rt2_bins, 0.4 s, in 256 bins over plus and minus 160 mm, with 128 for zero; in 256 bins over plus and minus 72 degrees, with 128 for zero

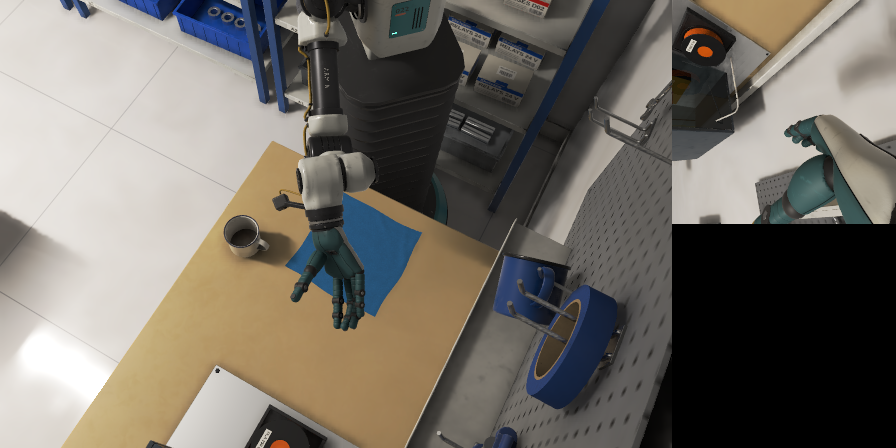R 664 -368 496, 85 -53 0, 34 54 -77, 96, tips 15 -12 123, 21 106 124, 3 106 125, -13 107 122, -28 102 103. Camera 962 -423 1543, -39 11 -92, 28 96 0

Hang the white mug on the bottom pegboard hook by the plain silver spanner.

0 107 78 75 121 139 108 0 128 128 128 128 128 128 128 128 128 128 128 128 128 128 128
